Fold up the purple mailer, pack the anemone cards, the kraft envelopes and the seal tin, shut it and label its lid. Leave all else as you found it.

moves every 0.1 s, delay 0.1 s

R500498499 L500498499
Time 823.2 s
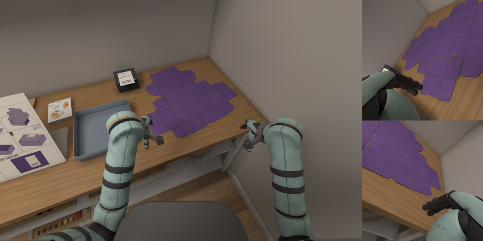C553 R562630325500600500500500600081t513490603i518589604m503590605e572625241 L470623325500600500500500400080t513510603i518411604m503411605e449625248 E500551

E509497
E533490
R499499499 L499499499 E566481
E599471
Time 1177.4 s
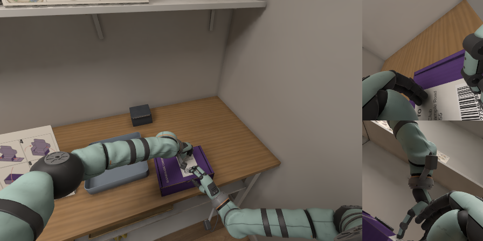C541 R513643329443547567482413546028t513518604i518558605m503558605e605607276 L506647351501600502437502422042t512488604i517433605m503433605e438575291 E483540

Lm500493502
R502498500
R509493498
R517487497t499500501 L499502499
R526483496t500503500 L499494498
R532480496 L502488491
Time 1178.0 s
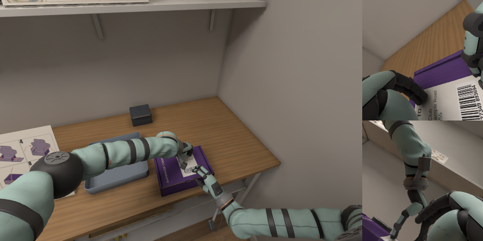C541 R517640328444548567482413546029t512517604i518558605m503558605e609603274 L506646351501600501437502422042t512488604i517433605m504433605e438574291 E483540

R535479495 L508490477m500500499
R533479494 L511495467m500505498
R528483494 L509501470500499500500m500506498
R519488496 L506506480
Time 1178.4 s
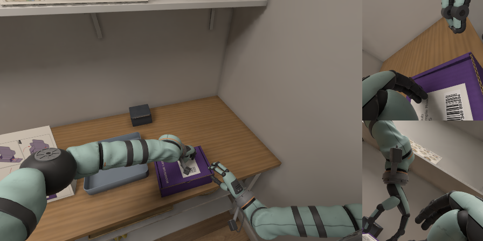C542 R531632325443548567481413546026t512520604i518558605m503558605e619589271 L509644342500600500438500422044t512488604i517433605m503429606e434572290 E483540

R508493499 L502510491
R502498500 L500511497
hold
Lt501499500
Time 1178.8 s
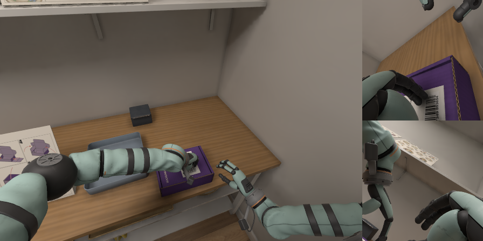C542 R537629325443547567482413546026t512520604i518558605m503558605e622584271 L511647338500600501438501421042t512489604i517434605m503434605e434576290 E483540

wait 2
Li501499501m500499501
L499503499t501499500
R500497499 Li501498501
Lm500499502
hold
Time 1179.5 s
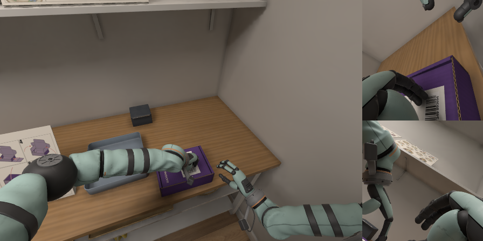C541 R537629325443547567482413546026t512520604i518558605m503558605e622584271 L511647338501600501438501421041t513488604i518434605m503434605e434576290 E483540

R500499499
Lt499500500
R500498499t500498500i500502500m500502500 Lt499501500i500496500m501497501
R502493492t500493500i500508500m500508500e503493499 L499497499t500507500i500490500m501490501
R504486483t500487500i500513500m500513500e506486497 L499489498t500512500i500482499m501482500
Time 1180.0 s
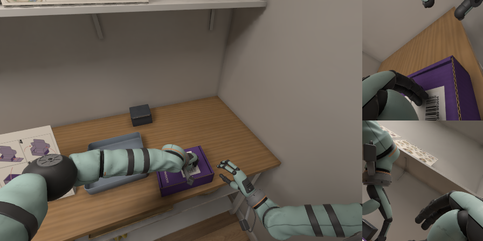C541 R538628324443547568482413546028t512519604i518559605m503560605e622583271 L511647338501600501438501421042t513488604i518433606m503434605e434576290 E483540

R505482479t500483500i500517500m500517500 L495480493t500516500i500482499m500478499
R505482478t500482500i500518500m500518500 L489474485t500517499m500484499
R503487484t501482499i500517499m500518500 L481474477i500493499m499492500e473481500
R500494493t501487498i500512498m500513500 L476476470m499498500
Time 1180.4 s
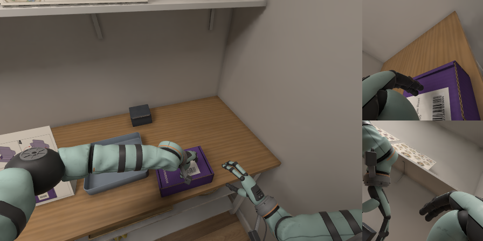C542 R540622315444548567482413546068t512500605i518580606m503580605e625576268 L508639333500600501438501421080t513507604i518412605m504411605e429571290 E483540

L473477466
Rt500497499 L472478465
L473478466
L474477466
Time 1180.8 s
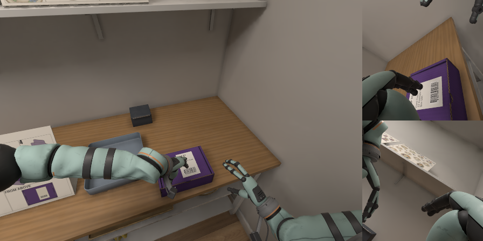C542 R540622315443547567482413546081t513490603i518586605m503590605e626576268 L497629319500600501438501421080t513510603i518410604m503410605e414565288 E483540

L476479468
L479482472
L486489482
L494495493
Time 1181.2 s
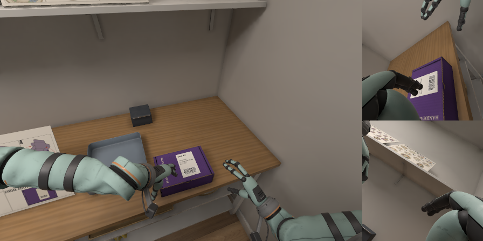C541 R540622315443547567482413546081t513489603i518586605m503590605e626576268 L487621307500600501438501421080t513510603i518410604m503410605e401559283 E483540

hold
hold
hold
L499499498
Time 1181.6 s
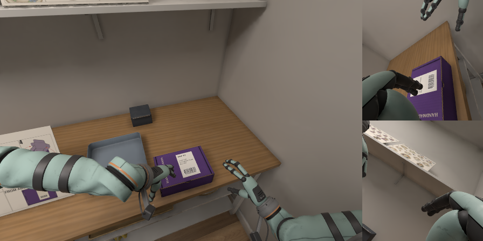C542 R540622315443547567482413546081t513489603i518586605m503590605e626576268 L487621307500600500438500421080t513510603i518410604m503410605e400558282 E483540

hold
hold
hold
hold
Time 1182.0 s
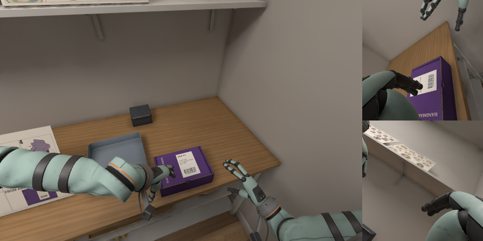C541 R540622315443547567482413546081t513489603i518586605m503590605e626576268 L486621307500600500438500421080t513510603i518410604m503410605e400558282 E483540

hold
hold
hold
hold
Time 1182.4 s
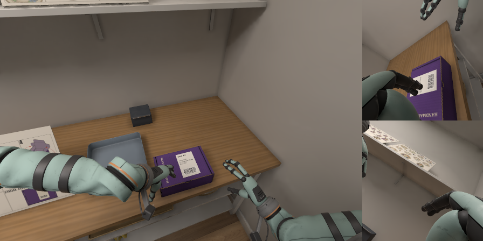C542 R540622315443547567482413546081t513489603i518586605m503590605e626576268 L486621307500600500438500421080t513510603i518410604m503410605e400558282 E483540

hold
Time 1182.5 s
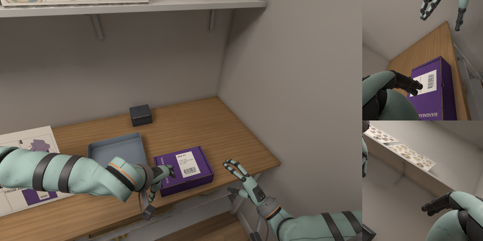C542 R540622315443547567482413546081t513489603i518586605m503590605e626576268 L486621307500600500438500421080t513510603i518410604m503410605e400558282 E483540

hold
hold
hold
hold
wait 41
done
